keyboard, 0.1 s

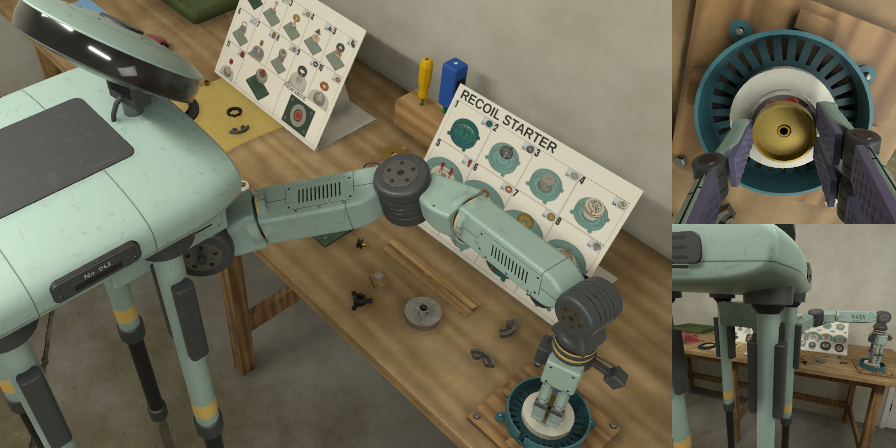R 353 1091 670, 0 100 0, -52 0 -86, 43. Base. Camera 1163, 0 71 70, 100 0 0

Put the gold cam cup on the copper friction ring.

> z10
